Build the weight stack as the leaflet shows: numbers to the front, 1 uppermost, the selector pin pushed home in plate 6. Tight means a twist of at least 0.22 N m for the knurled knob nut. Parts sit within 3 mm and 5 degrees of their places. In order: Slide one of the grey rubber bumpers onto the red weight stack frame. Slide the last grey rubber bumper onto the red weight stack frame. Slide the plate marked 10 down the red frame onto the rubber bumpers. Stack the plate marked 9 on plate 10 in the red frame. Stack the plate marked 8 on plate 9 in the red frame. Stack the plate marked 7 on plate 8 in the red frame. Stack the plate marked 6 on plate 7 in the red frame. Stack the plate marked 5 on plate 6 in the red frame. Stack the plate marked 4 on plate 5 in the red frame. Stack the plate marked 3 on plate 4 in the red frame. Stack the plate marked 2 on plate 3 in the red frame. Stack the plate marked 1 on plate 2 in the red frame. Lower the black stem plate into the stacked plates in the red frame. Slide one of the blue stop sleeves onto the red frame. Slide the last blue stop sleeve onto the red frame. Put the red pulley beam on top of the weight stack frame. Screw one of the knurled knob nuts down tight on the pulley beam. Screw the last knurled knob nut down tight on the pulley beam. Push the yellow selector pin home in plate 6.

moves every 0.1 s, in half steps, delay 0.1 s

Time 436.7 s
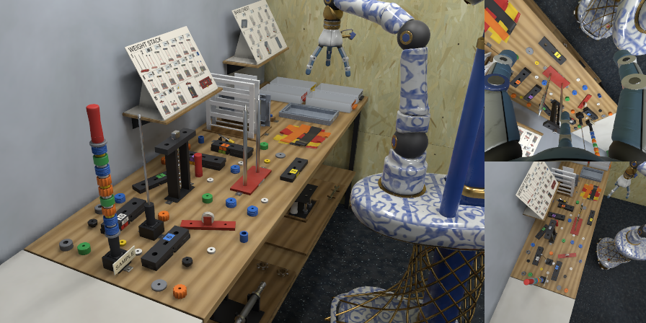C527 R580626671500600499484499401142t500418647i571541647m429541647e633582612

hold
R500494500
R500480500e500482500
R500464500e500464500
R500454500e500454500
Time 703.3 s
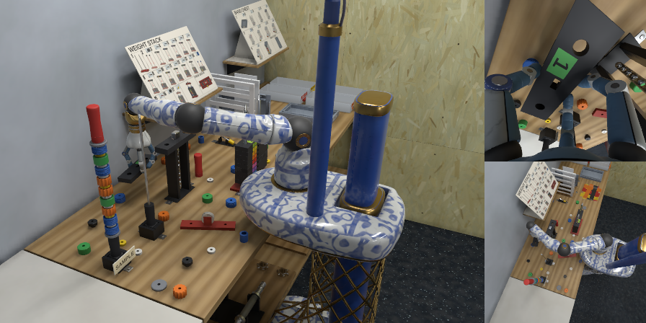C527 R407707632501600501596500473050t500454647i516519644m478518644e463635575

R497424433500444502500
R499424434500444500500
R507424440500442500500e524460462
R514424449498440500500e526460469
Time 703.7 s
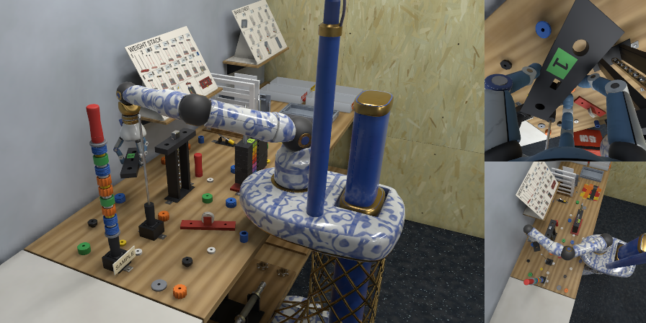C527 R406695619501600501600499509050t500454647i516519644m478518644e468625566

R526426465498438500500i491475490m508483493e529452475
R537426478498436500500e534444480
R549426491500434500500e540436484
R560428505500432500500
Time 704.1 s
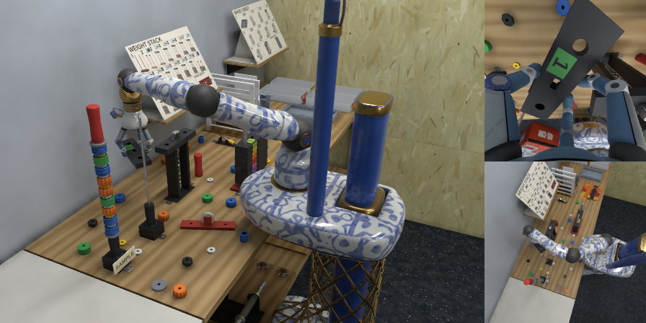C527 R412679611501600501582499557050t500454647i516519644m478518644e474616560

R572430520498430500500m507484494
R583430533498426500500
R594430545498424498500e559428515
R603432552498422498500
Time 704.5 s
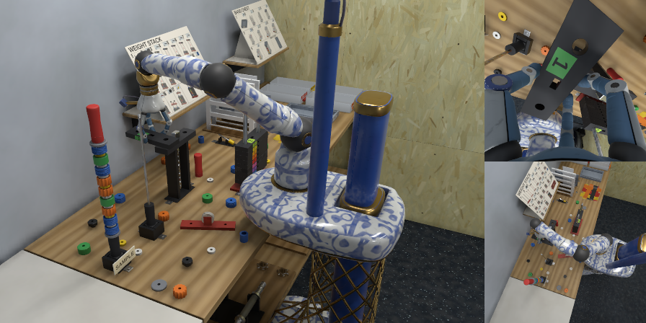C527 R428665615501600501542499591050t500454647i517518644m479518644e485600558

R604434558498422498500
R608432560498422498500i491475490m506484495
R606432560500424498500
R606436560500424498500e585440548
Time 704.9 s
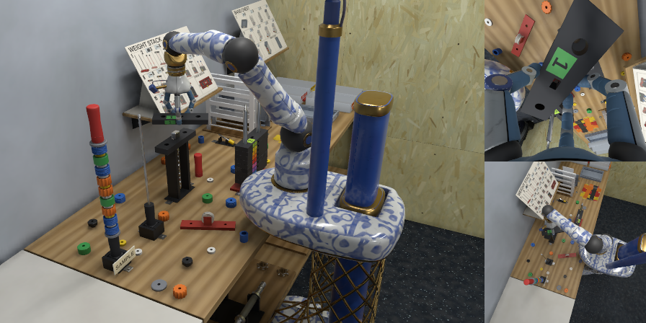C527 R450653627501600501486499599050t500454647i517518644m478518644e501585564

R606444560498428498500
R608452560498434496500
R610460563500440496500
R608470564500444498500
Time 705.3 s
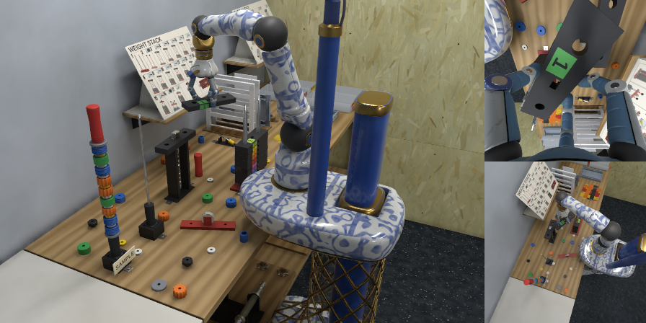C527 R472643639501600501439500579050t500454647i517518644m478518644e521573575

R602482562498452498500i492474491m505483495
R594490557498460496500
R583498550500468496500
R574504544502476496500
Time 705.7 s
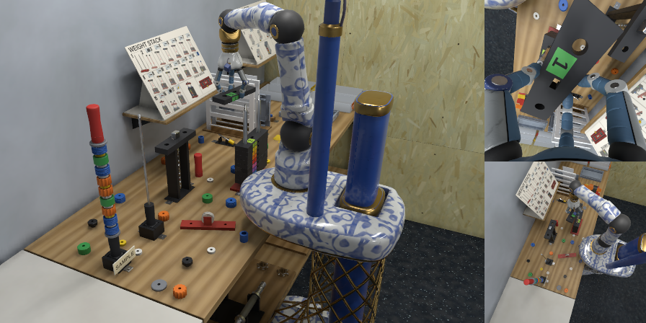C527 R493641652501600500416501554050t500454647i517518644m478518644e533570582

R560510537502484498500
R549510530500488498500
R538508522500492498500
R526506517
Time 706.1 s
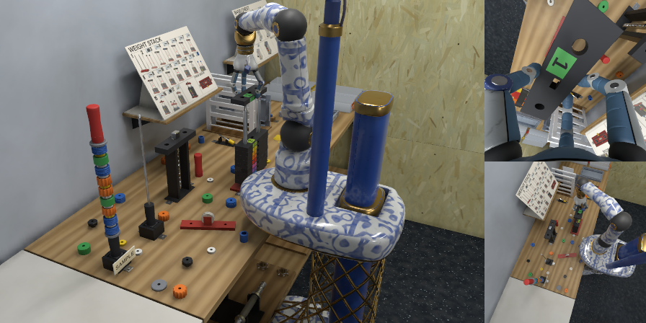C527 R505645659501600500410501543050t500454647i517518644m478518644e535569585

R513502510502498498500
R506500503t500533490i493474490m504484495
hold
hold
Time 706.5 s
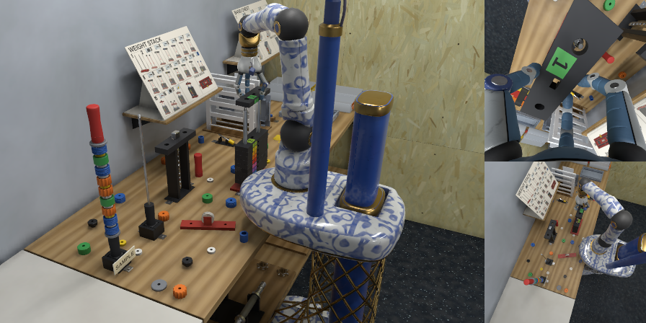C527 R508647661501600501409501542050t500454647i517518644m478518644e536569586

hold
R500492500500500498500
hold
R498494500
R496498502
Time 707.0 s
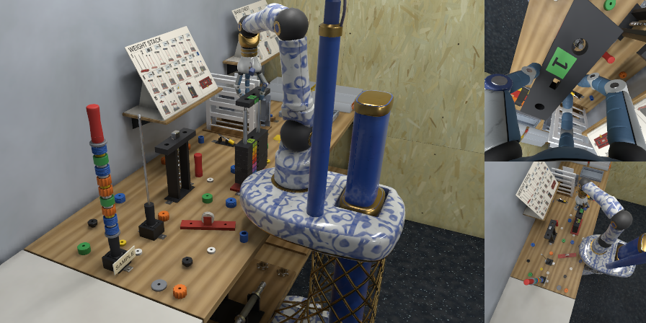C527 R508647661502600501409501542050t500454647i517518644m478518644e536569586

R496506504502500500500
R496514504
R498520502m503483495
R500522500500502500500
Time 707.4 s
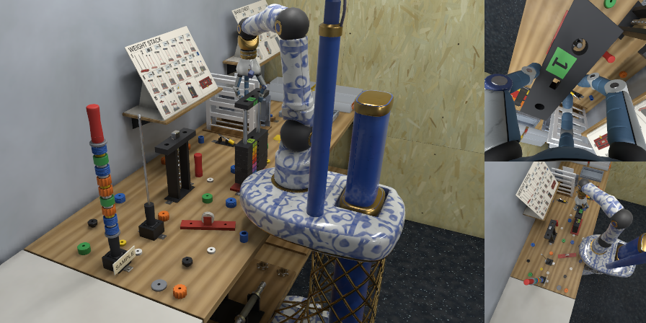C527 R507650662501600502409500542050t500454647i517518644m478518644e537569588

R500518500
R500512498500500500500
R500508498
R500502498
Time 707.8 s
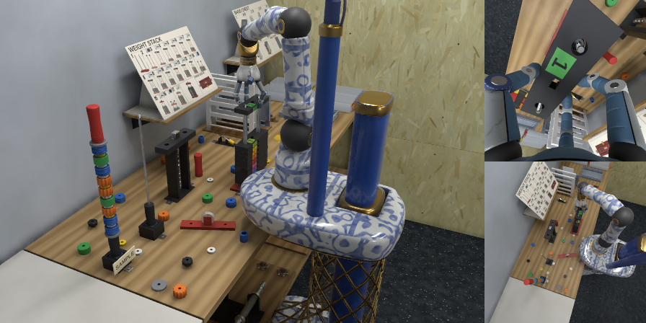C527 R506655662501600502410500543050t500453647i516518644m478517644e539569590

hold
hold
R500492500
hold
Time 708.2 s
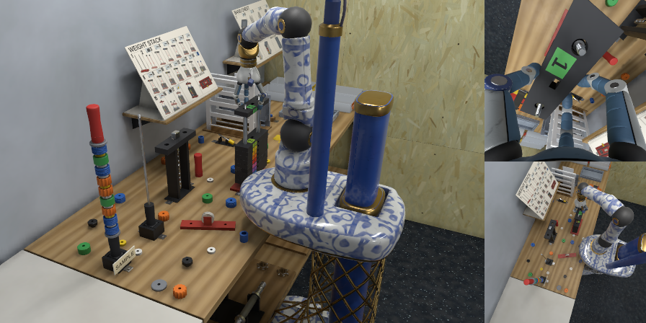C527 R506657662500600502409499543050t500453647i516518644m478517644e539569591

R500494500
R500500498
R500508498498500500500
R500518500496500502500
